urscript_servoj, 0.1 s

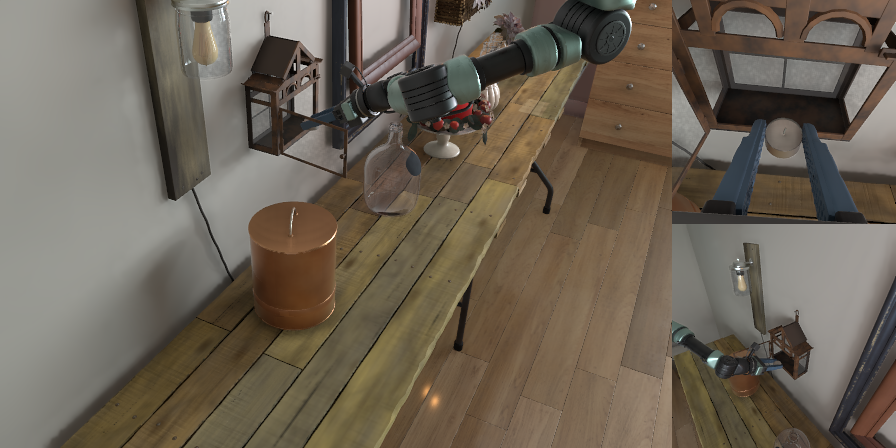R joints -18 77 117 109 -2 -60 84, 507 -330 333, 73 -47 -50, -55 -84 0, 36. Torso joints 788. Camera 599 1056 1004, -9 -82 -57, -100 10 2
servoj([-0.3108, 1.3469, 2.0368, 1.9078, -0.0348, -1.0386, 1.4611])
rq_move(142)
set_torso([0.788])

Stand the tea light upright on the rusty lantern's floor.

servoj([-0.2308, 1.3351, 2.0051, 1.7228, -0.0685, -0.9283, 1.4764])
rq_move(147)
